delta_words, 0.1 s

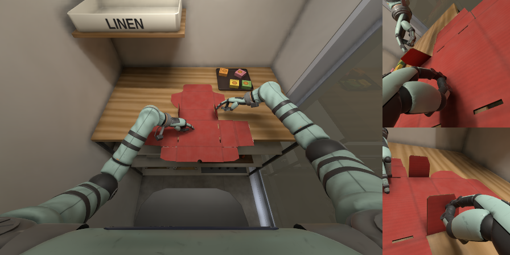R 176 522 419, -37 86 -34, -69 -2 72, 0, tips 27 66 79, 24 92 102, 5 34 53. L -44 570 346, 13 99 4, -92 14 -36, 0, tips 28 -66 79, 24 -94 101, 4 -34 54. Base. Head 0 52. Camera 1390, 0 84 54, 100 0 0

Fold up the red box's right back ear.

R left 23 down 12 away 4 tipaway 5 ccw 3 tipright 5t500500501i502502499m500500500 L left 2 down 9 tipnear 1 tipleft 2t500500501i497511504m500500500 B500500500
